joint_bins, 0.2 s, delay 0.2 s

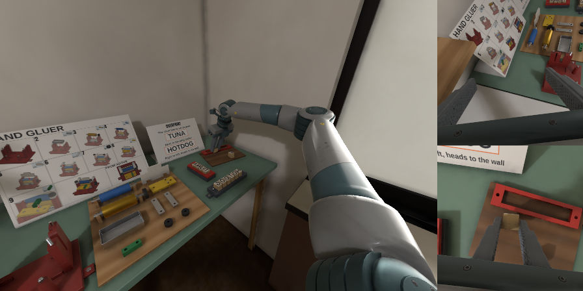R joints 116 57 -115 79 -83 68 18, 739 -507 59, 39 1 -92, 2 -100 0, 33. L joints 101 63 -54 87 -65 92 -24, 610 371 324, 42 -61 -67, -86 -50 -7, 128. Torso joints 457. Base. Head -38 25. Camera 127 -56 435, 71 -55 -43, -61 -79 0

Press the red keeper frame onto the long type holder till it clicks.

120 128 138 112 146 138 67 46 128 128 128 128 128 128 128 255 128 128 128 128 128 128
